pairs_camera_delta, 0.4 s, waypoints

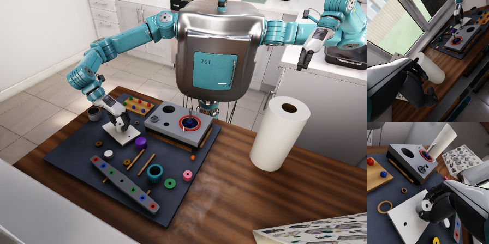R -248 12 834, -2 73 68, 91 29 -29, 24, tips 15 27 124, 24 67 125, 6 65 125. L 417 -189 758, -2 73 69, 62 -53 58, 12, tips 17 -27 106, 18 -66 108, 7 -43 74. Base. Camera 650, 2 -73 -68

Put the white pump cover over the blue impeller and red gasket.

R: position x=+46 y=-46 z=-40 rotation rx=-0.3 ry=+8.6 rz=+8.3 grip=-15 thumb thumb_x=+3 thumb_y=+24 thumb_z=-8 index index_x=-2 index_y=-12 index_z=-3 middle middle_x=+0 middle_y=-10 middle_z=-4 | L: position x=+0 y=+0 z=+0 grip=+1 thumb thumb_x=+0 thumb_y=+0 thumb_z=+0 index index_x=+1 index_y=+0 index_z=+0 middle middle_x=+0 middle_y=+0 middle_z=+0 | base forward=+0 left=+0 turn_left=+0.0
